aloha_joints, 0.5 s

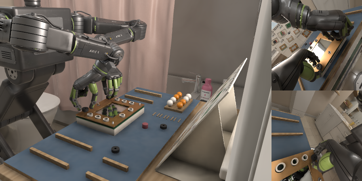R joints 93 12 -107 94 115 -104 -142, 353 -76 73, 0 -1 -100, -74 -68 1, 28, tips 15 26 124, 24 68 125, 6 69 126, -10 41 66, -22 39 59. L joints 86 43 -103 140 39 -75 82, 350 74 75, 0 0 -100, -91 41 0, 27, tips 15 -26 124, 24 -68 126, 6 -68 126, -10 -40 66, -21 -39 59. Torso joints 360. Base. Camera 894 -661 423, -46 82 -34, 87 50 3
[1.493, 0.742, -1.795, 2.448, 0.672, -1.307, 1.434, 0.29, 0.015, -0.026, 0.124, 0.024, -0.068, 0.126, 0.006, -0.068, 0.126, -0.010, -0.040, 0.066, -0.021, -0.039, 0.059, 1.628, 0.216, -1.862, 1.639, 2.002, -1.810, -2.482, 0.29, 0.015, 0.026, 0.124, 0.024, 0.068, 0.125, 0.006, 0.069, 0.126, -0.010, 0.041, 0.066, -0.022, 0.039, 0.059, 0.360, 0.000, 0.000, 0.000]

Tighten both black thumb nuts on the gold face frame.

[1.414, 0.590, -1.761, 2.427, 0.642, -1.640, 1.787, 0.29, 0.015, -0.026, 0.124, 0.024, -0.068, 0.126, 0.006, -0.068, 0.126, -0.010, -0.040, 0.066, -0.021, -0.040, 0.059, 1.632, 0.163, -1.896, 1.707, 1.862, -1.846, -2.704, 0.29, 0.015, 0.026, 0.124, 0.024, 0.067, 0.125, 0.006, 0.069, 0.126, -0.010, 0.041, 0.066, -0.021, 0.039, 0.060, 0.363, 0.000, 0.000, 0.000]
